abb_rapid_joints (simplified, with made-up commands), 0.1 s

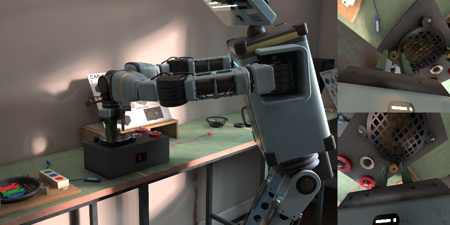R joints 101 5 -87 46 -96 88 112, 615 -64 151, -2 1 -100, 94 34 -1, 32. L joints 99 9 -84 53 -100 89 30, 611 85 152, 1 1 -100, -25 -97 -1, 32. Torso joints 474. Base. Camera 304 1543 576, 6 -97 -22, -100 -6 0
T_ROB_R: MoveAbsJ [100.6,4.7,-86.7,46.5,-95.6,87.6,112.0], v10, fine, tool0;
T_ROB_R: g_MoveTo 31.7;
T_ROB_L: MoveAbsJ [99.1,9.1,-83.7,53.3,-100.0,89.1,29.6], v10, fine, tool0;
T_ROB_L: g_MoveTo 31.8;
Set_torso [474.2];
Set_base [0.0,0.0,0.0];

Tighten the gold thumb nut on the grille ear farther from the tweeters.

T_ROB_R: MoveAbsJ [100.8,4.9,-87.1,47.0,-95.2,87.2,86.5], v20, fine, tool0;
T_ROB_L: MoveAbsJ [98.7,8.7,-82.7,52.5,-100.8,89.7,55.2], v40, fine, tool0;
